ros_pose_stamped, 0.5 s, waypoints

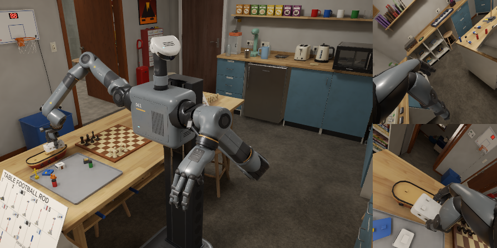R 282 -649 132, -1 0 -100, -12 -99 0, 46, tips 16 14 124, 26 76 125, 6 76 124, -14 43 56. L 418 440 404, 0 0 -100, -100 0 0, 96, tips 17 13 122, 29 -106 123, 6 -107 125, -18 -107 121. Base. Camera 938 838 914, -72 -56 -42, -62 79 0
right_pose: {position: {x: 0.2819, y: -0.6492, z: 0.1315}, orientation: {x: 0.998, y: -0.062, z: -0.003, w: 0.000}}
right_gripper: {position: 0.0458}
right_thumb: {thumb_x: 0.0161, thumb_y: 0.0139, thumb_z: 0.1237}
right_index: {index_x: 0.0262, index_y: 0.0762, index_z: 0.1246}
right_middle: {middle_x: 0.0056, middle_y: 0.0763, middle_z: 0.1242}
right_ring: {ring_x: -0.0136, ring_y: 0.0432, ring_z: 0.0560}
left_pose: {position: {x: 0.4178, y: 0.4399, z: 0.4041}, orientation: {x: 0.707, y: -0.707, z: 0.000, w: 0.000}}
left_gripper: {position: 0.0960}
left_thumb: {thumb_x: 0.0169, thumb_y: 0.0126, thumb_z: 0.1220}
left_index: {index_x: 0.0291, index_y: -0.1060, index_z: 0.1235}
left_middle: {middle_x: 0.0056, middle_y: -0.1069, middle_z: 0.1246}
left_ring: {ring_x: -0.0180, ring_y: -0.1070, ring_z: 0.1210}
base: {forward: 0.0000, left: 0.0000, turn_left: 0.000}

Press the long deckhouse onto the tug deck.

right_pose: {position: {x: 0.2837, y: -0.7219, z: 0.1001}, orientation: {x: 0.999, y: 0.040, z: 0.000, w: 0.004}}
right_gripper: {position: 0.0313}
right_thumb: {thumb_x: 0.0211, thumb_y: 0.0469, thumb_z: 0.1157}
right_index: {index_x: 0.0252, index_y: 0.0595, index_z: 0.1205}
right_middle: {middle_x: 0.0056, middle_y: 0.0596, middle_z: 0.1192}
right_ring: {ring_x: -0.0134, ring_y: 0.0433, ring_z: 0.0560}
left_pose: {position: {x: 0.4177, y: 0.4396, z: 0.4042}, orientation: {x: 0.707, y: -0.707, z: 0.000, w: 0.000}}
